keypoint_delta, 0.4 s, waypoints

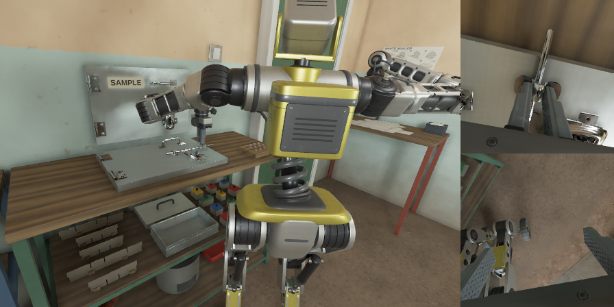R 546 160 905, 0 100 0, 100 0 2, 110. L -118 352 1047, 0 100 0, 63 0 -77, 15. Base. Camera 415, 2 36 93, 100 -6 0

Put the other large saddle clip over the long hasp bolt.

R500500500 L491521494493500513511500490 B500500500
